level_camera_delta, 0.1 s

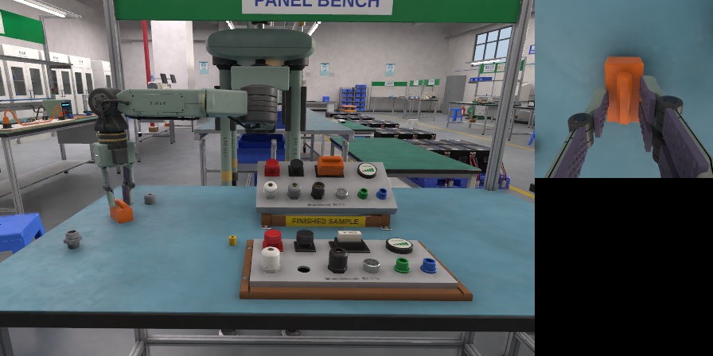R -382 279 828, 0 100 0, 73 0 69, 29. Base. Camera 336, 0 26 97, 100 -1 0

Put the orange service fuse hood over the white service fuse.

R500500500500500500471 B500500500
